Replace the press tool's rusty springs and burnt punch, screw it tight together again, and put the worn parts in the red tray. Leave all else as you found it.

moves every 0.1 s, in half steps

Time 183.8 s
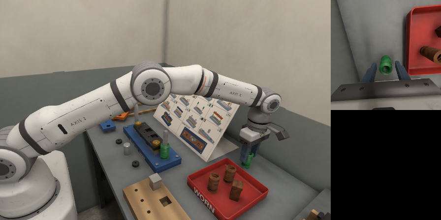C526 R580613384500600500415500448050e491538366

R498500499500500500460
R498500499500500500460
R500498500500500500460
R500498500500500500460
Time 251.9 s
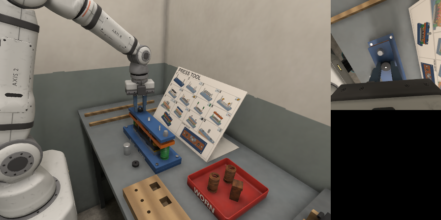C526 R477590428500600500598500520024e422487368

R500498500500614500500
R500498500500606500500
R500498500500568500500
R500498500500526500500
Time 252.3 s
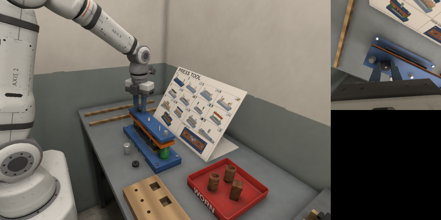C526 R477590428500600500588500452024e422487368

hold
hold
R500498500500500500510
R500498500500500500509
hold
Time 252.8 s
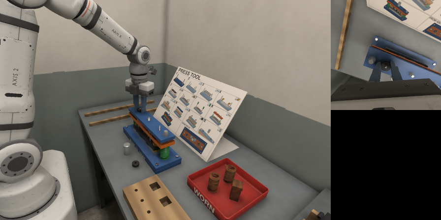C526 R477590428500600500586500450028e422487368

hold
R498500499500492500500
R498500499500454500500
R500500500500412500500
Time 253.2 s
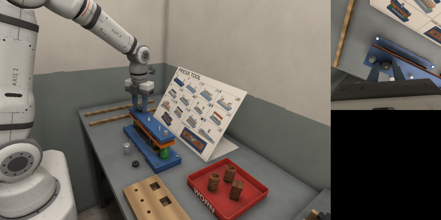C526 R477590427500600500592500462033e422487368

R500500500500390500500
R500500500500386500500
R500500500500386500500
R500500500500386500500
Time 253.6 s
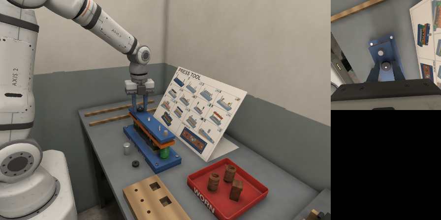C526 R477590428500600500591500542033e422487368

R500500500500386500500
R500500500500386500500
R500500500500386500500
R500500500501386498500
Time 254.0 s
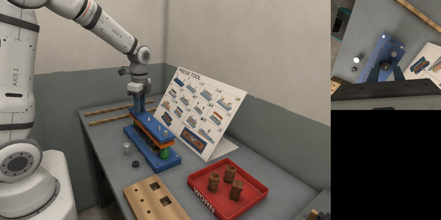C526 R477590428500600500530500595033e422487368

R498500499501386498500
R498498499498386499500
R500498500498386499500
R502500501500386500500
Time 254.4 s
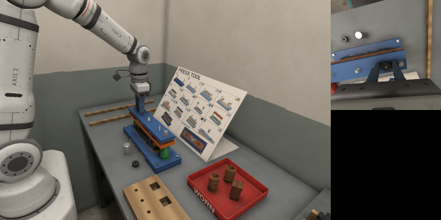C526 R477590428500600500449500586033e422487368

R501500498500386500500
R500500500500386500500
R500500500500386500500
R500500500500386500500
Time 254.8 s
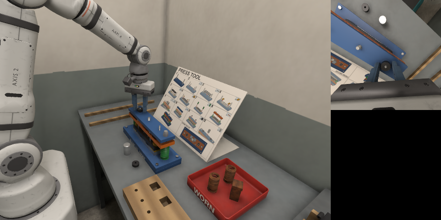C526 R477590428500600500402500520033e422487368

R500500500500386497500
R500500500500386497500
R498498499500386500500
R500498500500386500500
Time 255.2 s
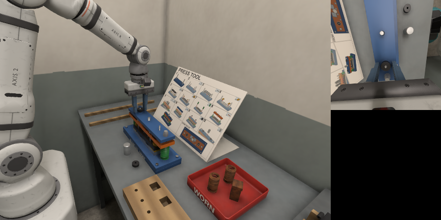C526 R477590428500600500420500440033e422487368

R500500500500386500500
R500500500500386500500
R500500500501386498500
R500500500501386498500
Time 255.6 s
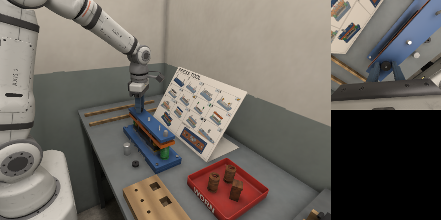C526 R477590428500600500490500400033e422487368

R498500499500386500500
R500500500500394500500
R500500500500432500500
R500498500501474498500
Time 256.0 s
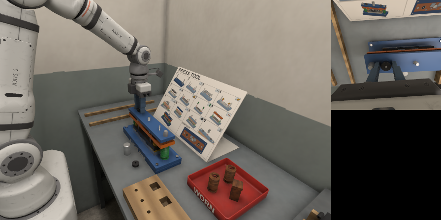C526 R477590428500600500557500418033e422487368

hold
R500500500500500500500
R500500500500500500467
hold
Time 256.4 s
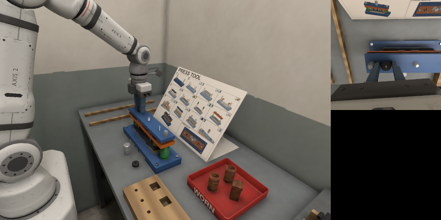C526 R477590428500600500559500419033e422487367

hold
hold
hold
hold
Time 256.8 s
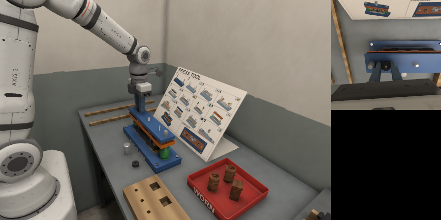C526 R477590428500600501559500419024e422487367

R500500500500508500500
R500500500499546502500
R500500500499588502500
R500500500500610500500
